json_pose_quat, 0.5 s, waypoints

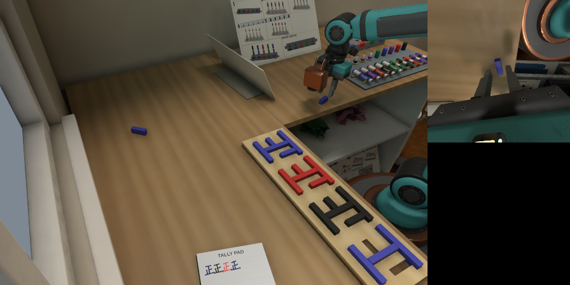R 443 11 46, 0 0 -100, -100 10 0, 30. Base. Camera 92 987 644, 51 -56 -66, -74 -67 -1
{"arm": {"position": [0.443, 0.011, 0.046], "rotation": [0.000, 0.672, -0.741, -0.001], "gripper": 0.030}, "base": [0.000, 0.000, 0.000]}

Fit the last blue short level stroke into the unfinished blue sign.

{"arm": {"position": [0.443, 0.011, 0.023], "rotation": [0.001, 0.669, -0.744, -0.001]}}
